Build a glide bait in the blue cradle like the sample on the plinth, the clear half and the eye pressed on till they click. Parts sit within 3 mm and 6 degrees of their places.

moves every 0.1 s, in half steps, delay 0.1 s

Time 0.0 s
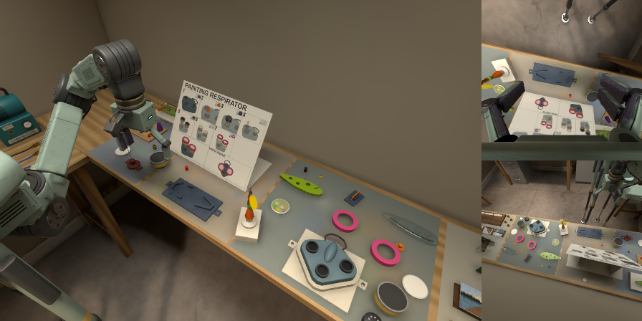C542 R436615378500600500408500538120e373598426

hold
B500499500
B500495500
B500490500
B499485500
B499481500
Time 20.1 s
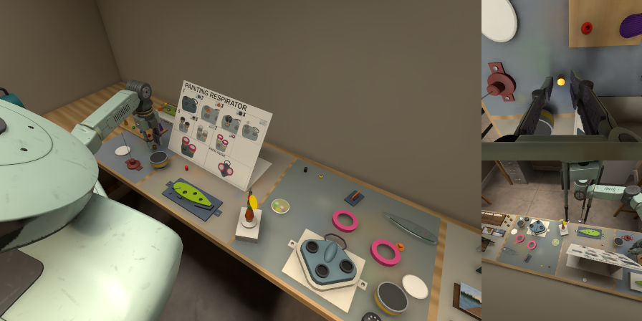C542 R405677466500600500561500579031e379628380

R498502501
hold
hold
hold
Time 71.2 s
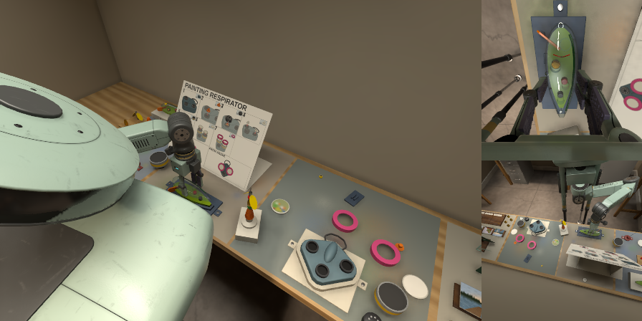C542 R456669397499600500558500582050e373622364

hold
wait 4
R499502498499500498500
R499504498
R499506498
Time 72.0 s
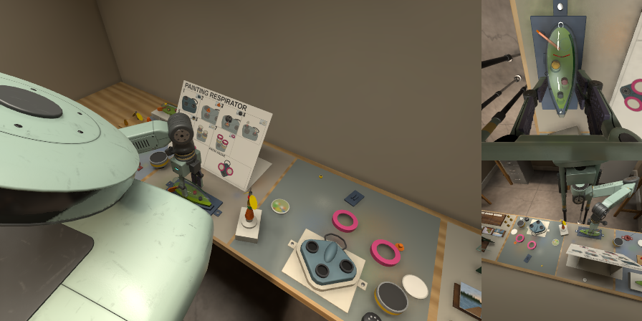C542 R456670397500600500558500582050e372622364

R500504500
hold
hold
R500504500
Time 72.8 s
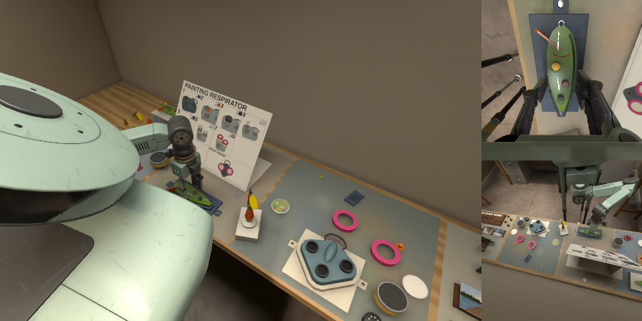C542 R456672397500600500558500582050e372624364

hold
hold
R500504500
R500510500
R500514500
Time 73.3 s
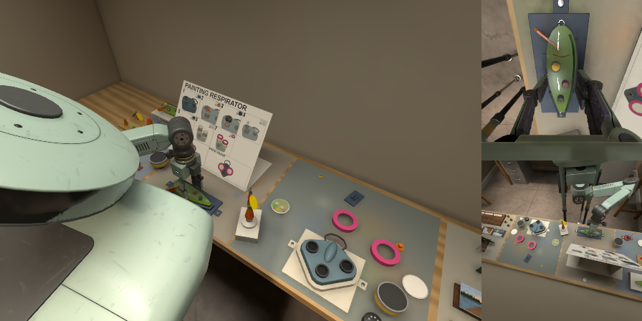C542 R456673397500600500558500582050e372624364

R500516500
R500524500
R500528500
R500528500
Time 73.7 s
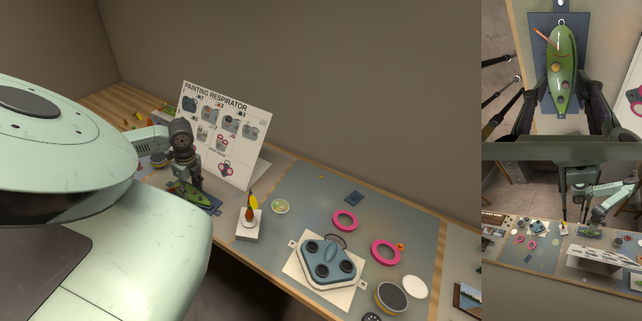C542 R456674396500600501558500582050e372624364

hold
hold
R498512501
R498498501
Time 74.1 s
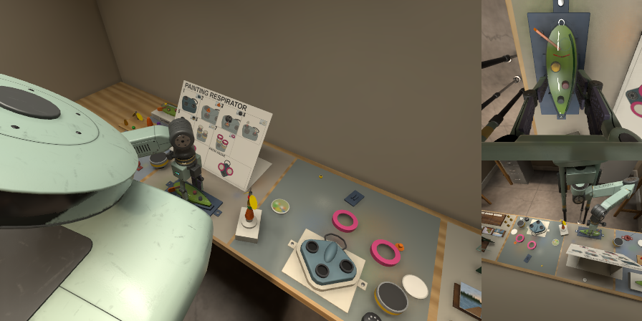C542 R456674396499600501558500582050e372624365

R498494501
R500494500
R500494500
hold
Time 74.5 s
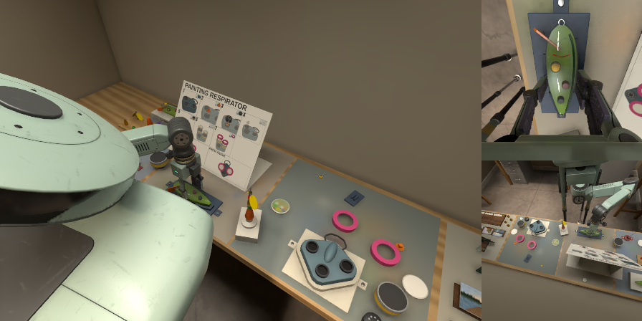C542 R456673397500600500558500582050e372624364

hold
hold
R500504500
R500508500
hold
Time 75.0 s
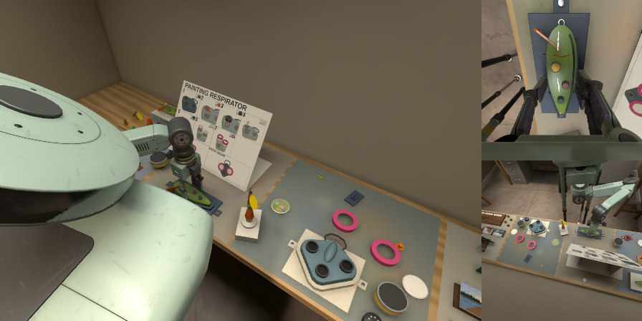C542 R456674397500600500558500582050e372624364

hold
hold
R500502500499500498515
hold
hold
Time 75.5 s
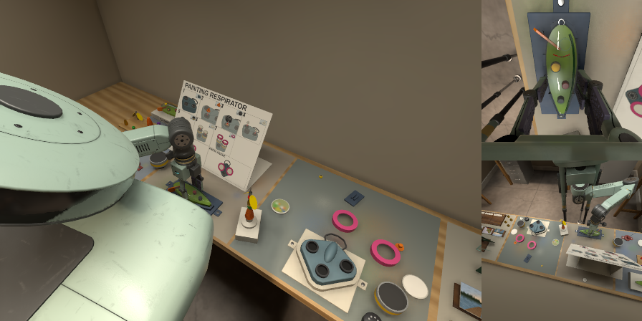C542 R456674397500600500558500582051e372624364

hold
hold
hold
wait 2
R500486500e501498502
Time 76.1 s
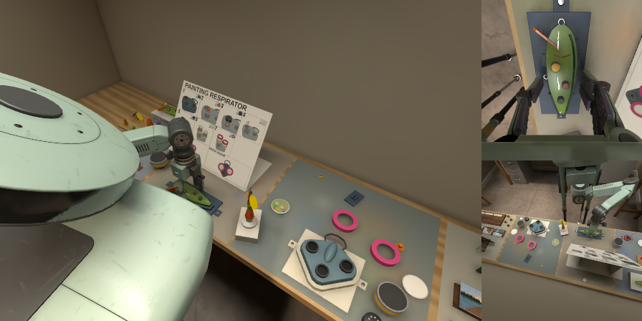C542 R456674397501600500558500582065e372624364

R500470500e504492502
R500448500e504480499
R506428498500500500494
R528428484
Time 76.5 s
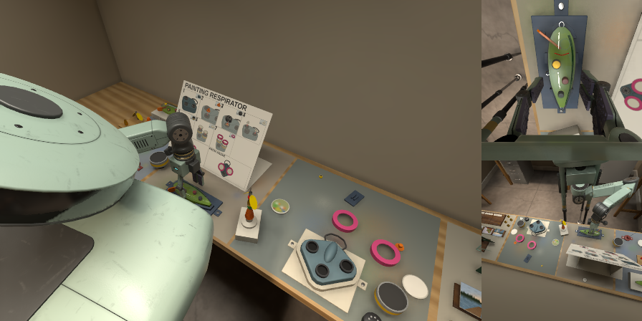C542 R456668397501600500558500582065e372622364

R557440475500500500489
R582460483
R598472498500502500495
R606482508e586458574
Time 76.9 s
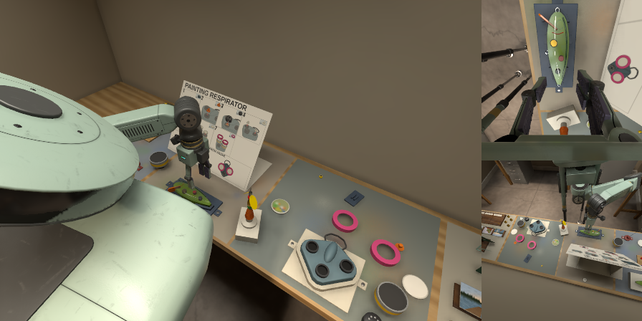C542 R467654393500600500558500582054e381610370

R604490512500500500492e592492587
R605494516e595496579
R605496516499502498492e595490563
R605496519e602508565
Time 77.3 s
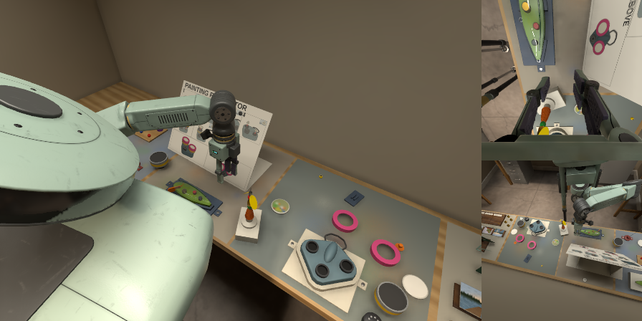C542 R490652395500600500558500581043e401605387

R605500522502502499492e603514560
R603504523e600502541
R606504523502500499493e601494530
R604506524
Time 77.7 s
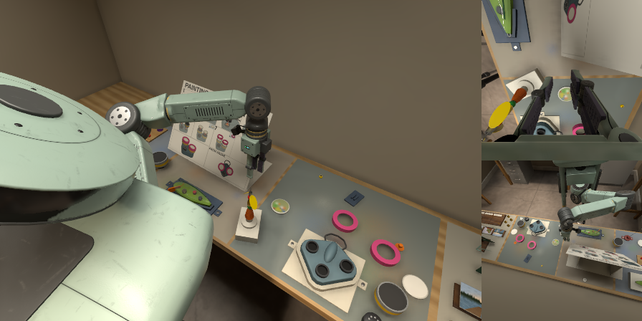C542 R510651399499600499559501580032e424605398

R601510527
R603512529502502499500
R601512530
R602516531
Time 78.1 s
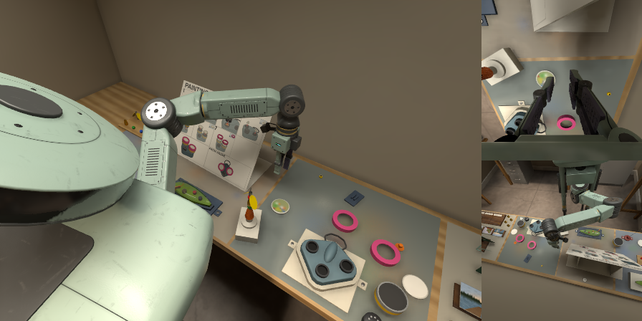C542 R535653404499600499560501580027e446605402

R602520534
R596524537
R595528538
R590536542502502499500
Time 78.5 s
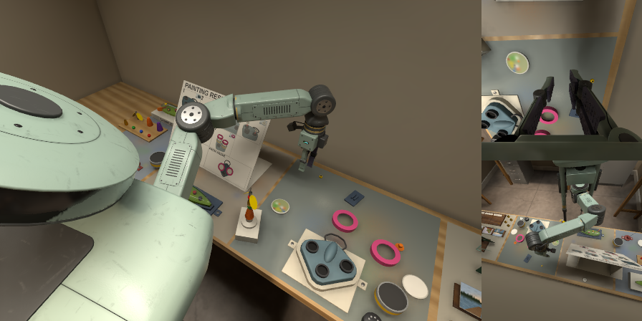C542 R557656411499600499560501580027e469609401

R584544544
R566554544
R544560539
R521552524
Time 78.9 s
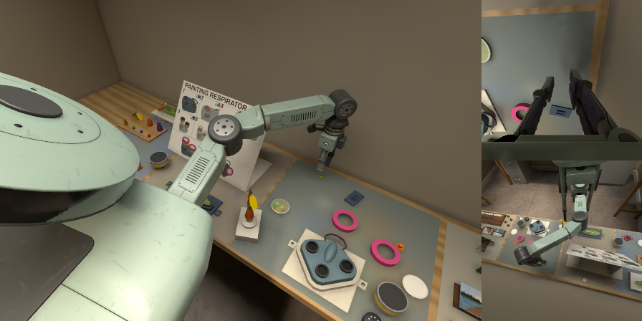C542 R575665420499600499561501579027e490617397

R505538512
R498520504
R497508503502500499500
hold
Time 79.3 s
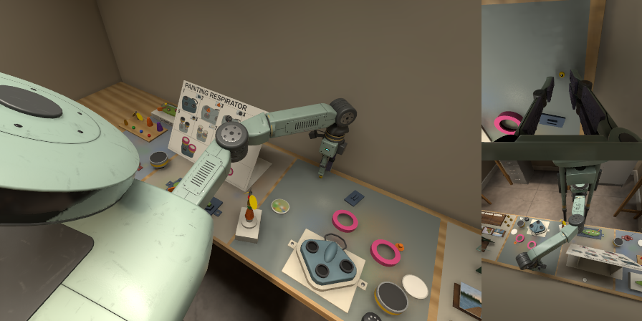C542 R578673423500600500561500579027e492621397

hold
R500506500
R500516500
R500524503
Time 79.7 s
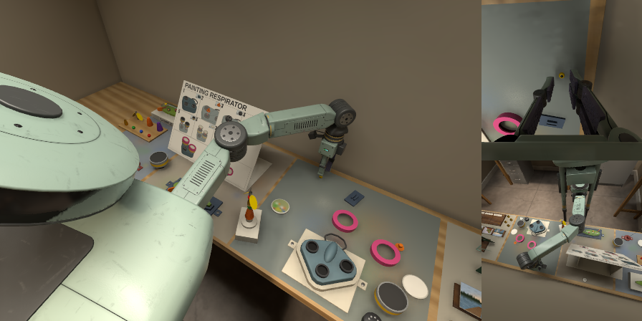C542 R578673423500600500561500579027e492621397

R500526503
R500524500
R499520498500500500479
R500512500
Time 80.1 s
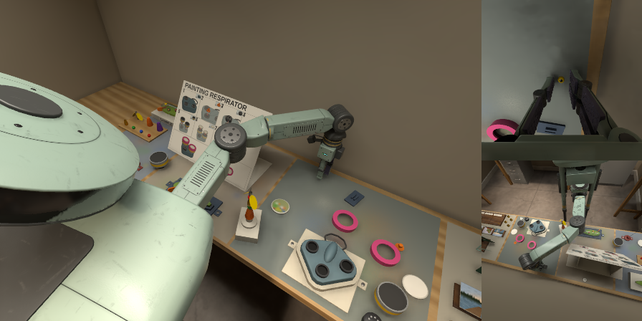C542 R578679423500600500561500579027e491624398

hold
hold
hold
hold
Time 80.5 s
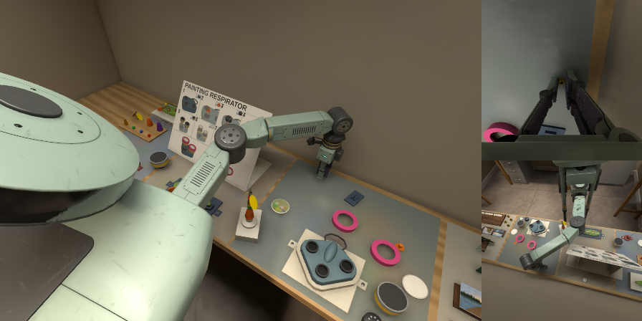C542 R578680423500600500561500579010e491624398

R500488500
R497474497
R486458480
R471446462
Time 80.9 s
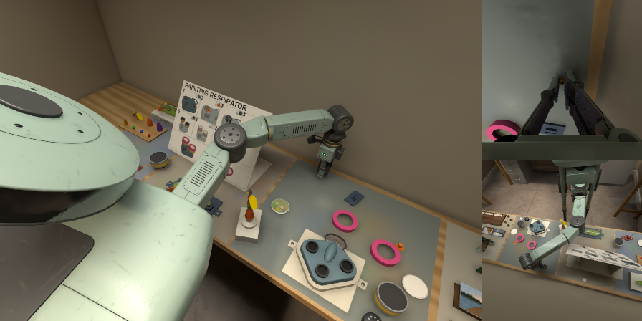C542 R578678423500600500561500579009e491623398

R449444452
R431448446e422464519
R416456448
R412464454
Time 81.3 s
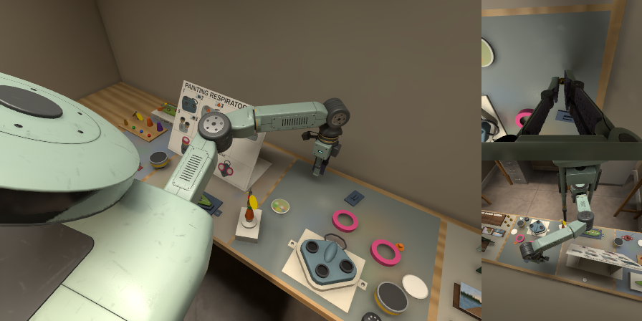C542 R567666413500600501561499579009e478615401

R406468459
R404474463
R402478468
R400480472
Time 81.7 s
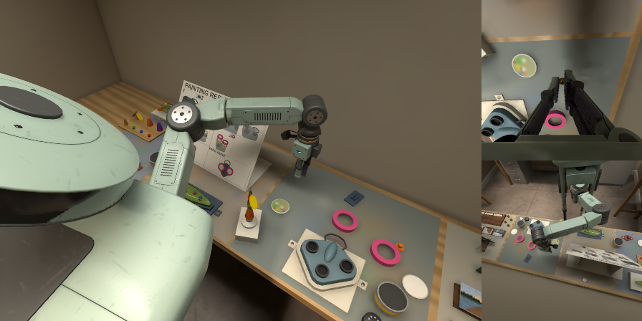C542 R550660405501600501561499579009e457608403

R396482473e401492492
R397486474e402498489
R395490478e399500483
R394490480e398504476
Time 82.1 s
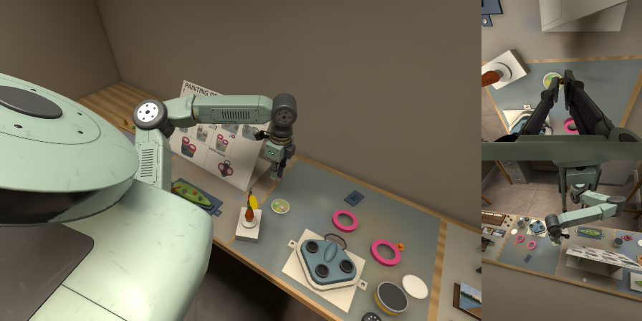C542 R525655398501600501561499579009e435605401

R396492483e400512472
R393494485e401518466
R392496487e398522460
R393498491e402528455
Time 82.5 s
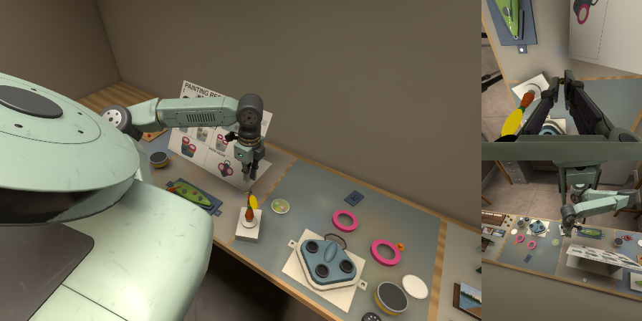C542 R502653394501600501561499579009e412607395

R394500492e406534451
R392500497e406534441
R392502499e408514418
R392506502e411512407
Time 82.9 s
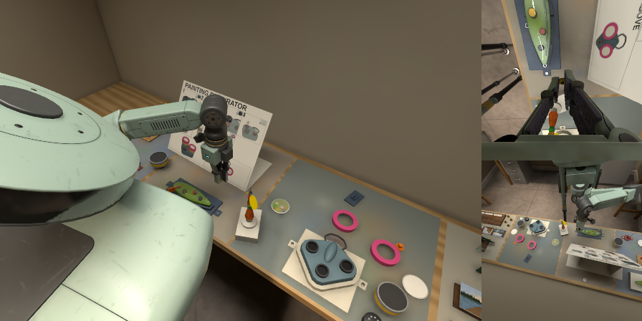C542 R479653392501600501561499579009e391614384

R393510509e421508400
R395516518e433514405
R401524531e446510412
R414532544e463516437
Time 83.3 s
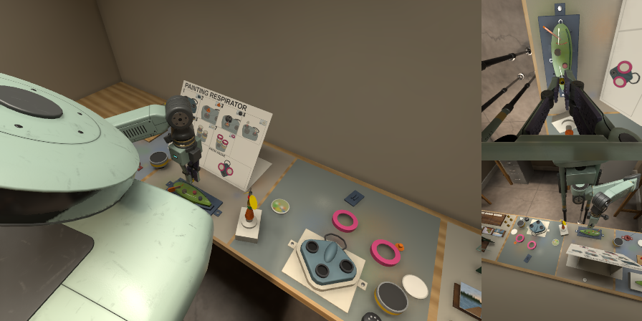C542 R456655394501600500561499579008e374617363

R447540555501500502500e483522480
R480546556
R498540535
R502530512
